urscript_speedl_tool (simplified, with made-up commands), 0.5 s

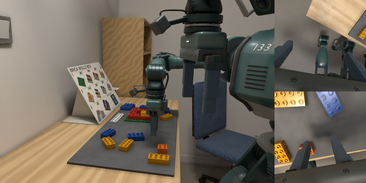R 67 298 765, 1 100 1, 18 -1 98, 42. L 117 97 417, 0 100 0, -8 0 100, 110. Base. Camera 368, 0 20 98, 100 -2 0

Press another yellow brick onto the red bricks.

right: speedl(in_tool([-0.046, -0.202, 0.030, -0.01, 0.01, 0.02]), a=5)
right: rq_move(157)
left: speedl(in_tool([0.000, 0.000, 0.000, 0.00, 0.00, 0.00]), a=5)
left: rq_move(0)
set_base([0.000, 0.000, 0.000])
